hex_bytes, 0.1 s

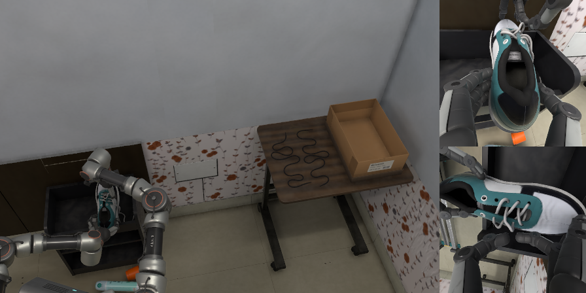R -516 1681 1124, 4 100 -8, -42 8 90, 8, tips 0 -14 129, 23 100 131, 0 12 130, -23 101 130. L -541 1742 1017, 1 43 91, 100 0 -1, 74, tips 0 48 145, 23 -41 147, 0 -43 147, -23 -48 147. Base. Camera 2212, -1 77 64, 100 2 0

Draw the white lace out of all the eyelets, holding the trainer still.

80E7FA7CC80080382AEE080080080080080080080080080080080080080080080080080080087980080080080080080080080080080080E7FB800800800
